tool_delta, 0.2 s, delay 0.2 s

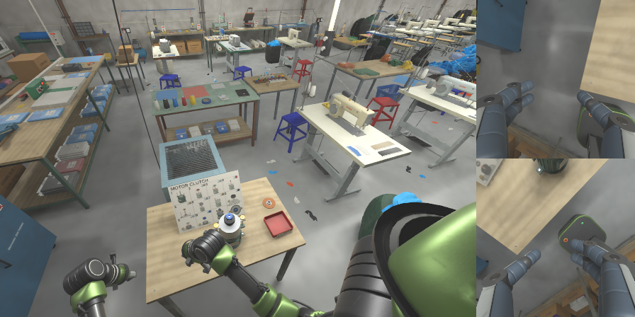R -152 812 280, 0 100 0, 93 0 -36, 45, tips 0 -32 145, 12 30 147, -12 30 147. L -472 854 228, -40 91 8, 85 34 40, 66, tips 0 42 145, 12 -41 147, -12 -41 147. Base. Head -22 42. Camera 1851, 0 67 74, 100 0 0

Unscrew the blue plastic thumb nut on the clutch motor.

R500500500500500500501t500500500i500501500m500501500 L445539457485484469500t500500500i500500500m500500500
